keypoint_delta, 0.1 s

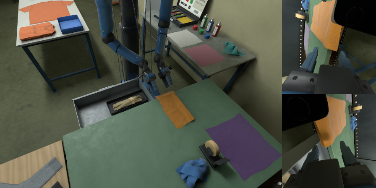R 117 826 699, 40 45 -80, 15 -89 -43, 60. L 228 824 755, 35 46 -82, -23 89 40, 59. Base. Camera 1007, 1 78 63, 100 -2 0

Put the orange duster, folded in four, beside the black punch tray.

R504528494505490490501486498 L502529494506488490503484498 B500500500
